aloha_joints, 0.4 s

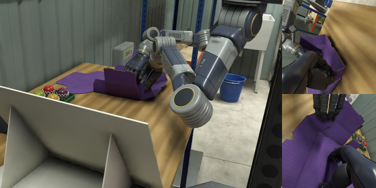R joints 37 52 -78 81 75 -65 -48, 494 -51 797, 6 0 -100, 16 99 1, 70, tips 15 5 124, 20 90 126, 4 91 125, -12 92 122, -28 94 107. L joints 66 47 -99 122 49 -63 -43, 395 82 850, 45 6 -89, -5 100 4, 0, tips 16 -38 124, 21 -53 125, 4 -51 125, -13 -49 122, -28 -50 109. Torso joints 538. Base. Camera 31 1141 1280, 32 -87 -38, -93 -37 6
[1.153, 0.823, -1.731, 2.123, 0.862, -1.094, -0.753, 0.00, 0.016, -0.038, 0.124, 0.021, -0.053, 0.125, 0.004, -0.051, 0.125, -0.013, -0.049, 0.122, -0.028, -0.050, 0.109, 0.638, 0.908, -1.359, 1.414, 1.307, -1.129, -0.832, 0.73, 0.015, 0.005, 0.124, 0.020, 0.090, 0.126, 0.004, 0.091, 0.125, -0.012, 0.092, 0.122, -0.028, 0.094, 0.107, 0.538, 0.000, 0.000, 0.000]

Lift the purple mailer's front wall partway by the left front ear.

[0.805, 0.972, -1.424, 1.800, 1.205, -1.308, -0.705, 0.00, 0.014, -0.049, 0.120, 0.021, -0.049, 0.123, 0.005, -0.048, 0.123, -0.012, -0.046, 0.120, -0.028, -0.050, 0.109, 0.637, 0.895, -1.369, 1.394, 1.303, -1.122, -0.852, 0.76, 0.015, 0.003, 0.124, 0.021, 0.090, 0.126, 0.004, 0.091, 0.126, -0.012, 0.092, 0.122, -0.028, 0.094, 0.107, 0.537, 0.000, 0.000, 0.000]
